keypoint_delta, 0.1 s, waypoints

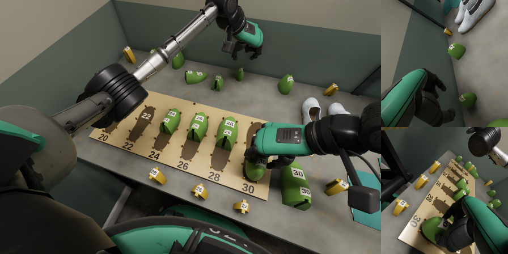R 149 399 145, -1 100 0, -94 -1 35, 18, tips 15 23 124, 15 67 125, 7 44 63, -10 42 56, -22 41 51. L 172 385 526, 1 94 35, -100 0 3, 27, tips 15 -18 124, 15 -76 126, 7 -44 74, -10 -40 66, -21 -39 59. Base. Head 20 51. Camera 467, -4 85 53, 100 4 0

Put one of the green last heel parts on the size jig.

R498505502485499504514499494t502525493i504477492m500500500r500499500l501499501 L500500500495499499504499499t500500500i500500500m500500501r500500500l500500500 B501500500 E500499
